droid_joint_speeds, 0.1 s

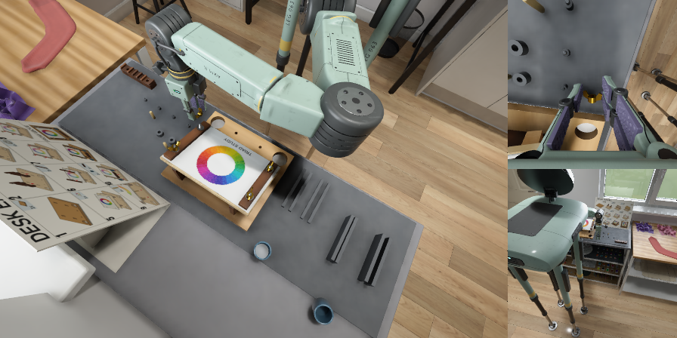R joints -35 98 85 128 81 89 -15, 550 -185 813, 0 0 -100, -98 -20 0, 30. Torso joints 592. Base. Camera 807 169 1375, -34 -18 -92, -57 82 5

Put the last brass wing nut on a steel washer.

[-0.03, 0.08, -0.09, 0.03, 0.03, -0.02, -0.19, 0.75, 0.001, 0.000, 0.000, 0.00]
